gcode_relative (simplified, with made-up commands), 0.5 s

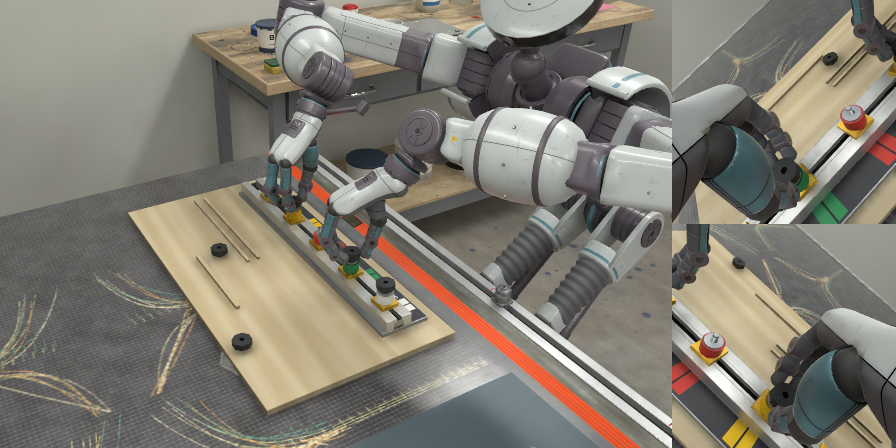R 690 -98 92, 3 2 -100, 96 27 3, 24, tips 21 35 153, 34 79 155, 9 79 154. L 691 126 92, 3 1 -100, -95 33 -3, 23, tips 20 -35 153, 34 -80 154, 9 -79 154. Base. Camera 1296 1041 806, -45 -73 -52, -85 52 1

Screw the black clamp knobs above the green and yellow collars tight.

T1 G91 G1 X0.0 Y1.2 Z0.2 A0.1 B0.1 C-48.9 S9.0
T2 G91 G1 X1.4 Y0.6 Z0.0 A0.0 B0.2 C-36.8 S9.0
